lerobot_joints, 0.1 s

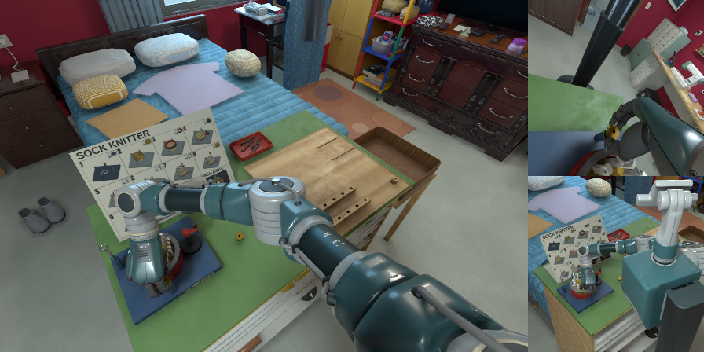R joints 64 0 -88 55 101 -91 -114, 447 117 101, 0 1 -100, -98 21 0, 18, tips 16 30 124, 24 64 125, 6 62 125, -10 43 56, -22 42 51. Torso joints 805. Base. Head -20 47. Camera 129 -29 746, 64 -23 -73, -34 -94 0
{"j1.pos": 63.9, "j2.pos": -0.4, "j3.pos": -87.8, "j4.pos": 54.8, "j5.pos": 101.3, "j6.pos": -91.1, "j7.pos": -114.2, "grip.pos": 19, "thumb_x.pos": 15.9, "thumb_y.pos": 30.0, "thumb_z.pos": 123.9, "index_x.pos": 24.2, "index_y.pos": 64.0, "index_z.pos": 125.2, "middle_x.pos": 6.1, "middle_y.pos": 62.1, "middle_z.pos": 125.0, "ring_x.pos": -10.1, "ring_y.pos": 42.9, "ring_z.pos": 55.9, "little_x.pos": -22.0, "little_y.pos": 41.9, "little_z.pos": 51.1, "t1.pos": 804.7, "forward.pos": 0.0, "left.pos": 0.0, "turn_left.pos": 0.0, "pan.pos": -20.0, "tilt.pos": 47.1}

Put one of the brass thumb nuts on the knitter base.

{"j1.pos": 63.9, "j2.pos": -0.5, "j3.pos": -87.7, "j4.pos": 54.6, "j5.pos": 101.2, "j6.pos": -91.0, "j7.pos": -114.4, "grip.pos": 4, "thumb_x.pos": 17.3, "thumb_y.pos": 46.6, "thumb_z.pos": 118.5, "index_x.pos": 22.7, "index_y.pos": 56.1, "index_z.pos": 122.6, "middle_x.pos": 5.4, "middle_y.pos": 53.2, "middle_z.pos": 121.3, "ring_x.pos": -10.4, "ring_y.pos": 42.3, "ring_z.pos": 56.0, "little_x.pos": -21.5, "little_y.pos": 41.6, "little_z.pos": 51.1, "t1.pos": 804.7, "forward.pos": 0.1, "left.pos": 0.0, "turn_left.pos": 0.0, "pan.pos": -20.0, "tilt.pos": 47.1}
